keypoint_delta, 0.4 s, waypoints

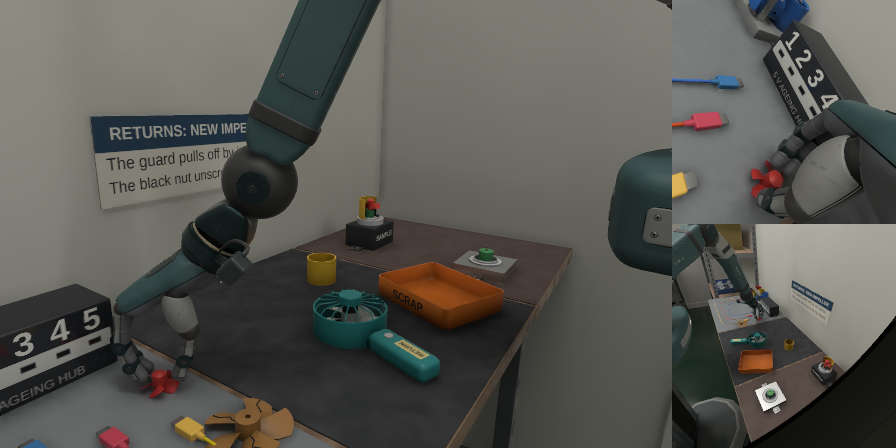R -190 283 443, 0 100 0, -100 0 3, 25, tips 15 27 125, 21 67 125, 4 67 125. Camera 1111, 0 25 97, 100 -1 0

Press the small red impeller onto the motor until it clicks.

R500466500504500500496500500t500500500i500501500m500499501
